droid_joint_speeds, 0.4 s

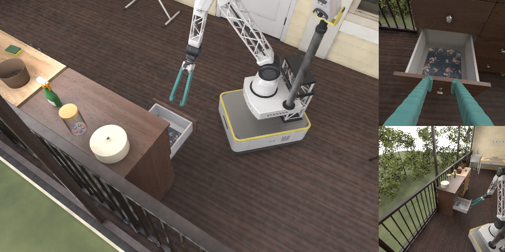R joints 23 32 139 99 32 15, 719 -50 529, 40 39 -83, 71 -71 0, 65. Torso joints 174. Camera 880 1352 2296, -10 -55 -83, -98 20 -2

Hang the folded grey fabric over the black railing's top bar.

[-0.38, -0.12, -0.26, -0.85, -0.38, 1.26, 0.66, 0.000]
